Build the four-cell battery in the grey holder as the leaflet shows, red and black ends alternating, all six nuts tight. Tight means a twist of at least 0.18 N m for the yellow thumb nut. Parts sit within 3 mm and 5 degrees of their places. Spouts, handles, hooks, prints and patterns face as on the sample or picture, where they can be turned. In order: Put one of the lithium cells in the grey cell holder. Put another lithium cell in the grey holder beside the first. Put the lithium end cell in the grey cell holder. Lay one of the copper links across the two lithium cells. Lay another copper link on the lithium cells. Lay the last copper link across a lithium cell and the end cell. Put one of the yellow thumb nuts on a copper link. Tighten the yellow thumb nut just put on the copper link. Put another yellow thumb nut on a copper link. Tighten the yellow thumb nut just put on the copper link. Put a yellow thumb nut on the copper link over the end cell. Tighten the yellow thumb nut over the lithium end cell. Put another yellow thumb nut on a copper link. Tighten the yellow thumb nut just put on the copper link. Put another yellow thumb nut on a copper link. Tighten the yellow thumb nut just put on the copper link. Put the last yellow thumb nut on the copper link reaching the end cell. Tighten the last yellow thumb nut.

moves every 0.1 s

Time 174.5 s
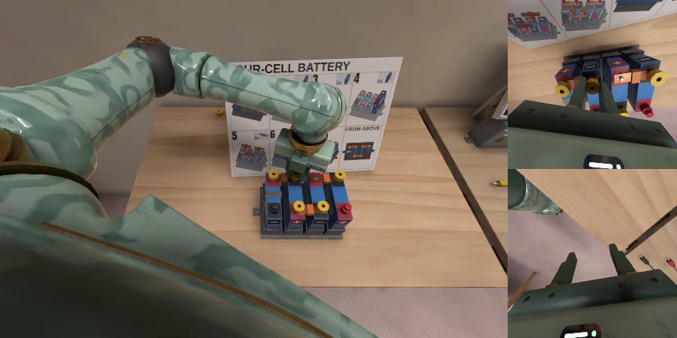C558 R622607264500600500557500582060e632550193 L529616318500600500593500463024e459557338

hold
hold
L499499500500523500500
L499499500500546500500e499510497
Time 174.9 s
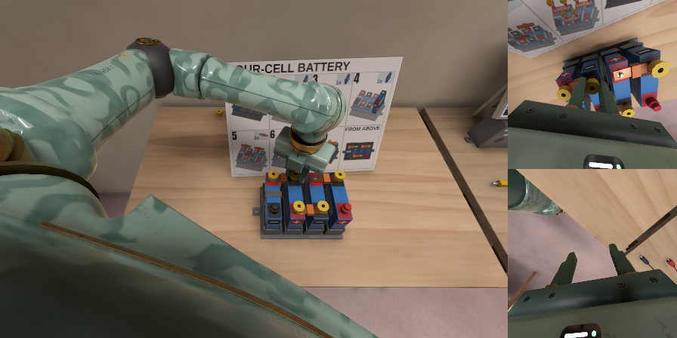C558 R622607264500600500557500582060e632550193 L529616318500600500581500442024e459558338

L499499500500554500500
L499499500500556500500
L499499500500556500500
L499499500500556500500e499510496
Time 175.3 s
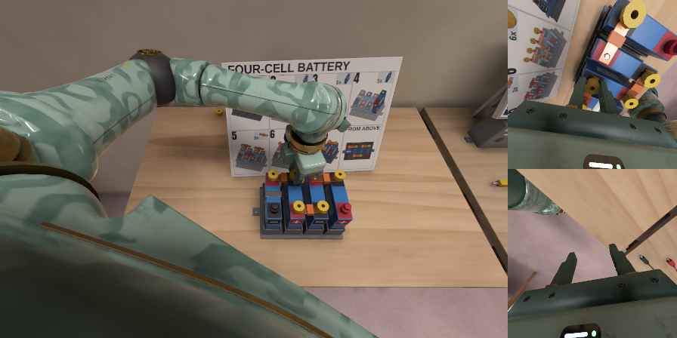C558 R622607264500600500557500582060e632550193 L529616317500600500512500401024e459562336

L499499500500556500500
L499499500500556500500
L499499500500556500500
L498499500500556500500e499511495
